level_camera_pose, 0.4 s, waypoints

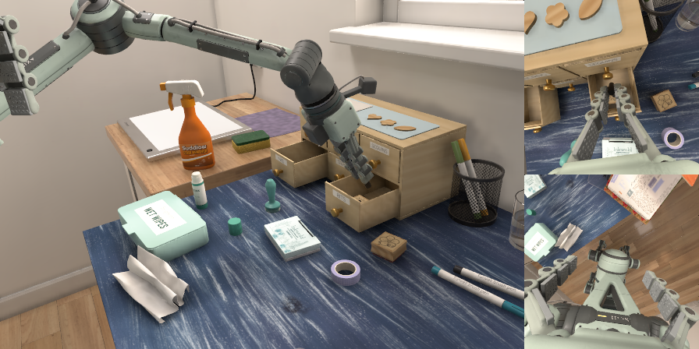R -244 98 305, 0 100 0, -28 0 -96, 116. L 146 353 696, 41 88 23, 49 0 -87, 12. Camera 452, -4 44 90, 100 10 0
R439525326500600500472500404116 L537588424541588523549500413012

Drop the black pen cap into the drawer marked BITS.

R439524326 L540596426541588523549500413009
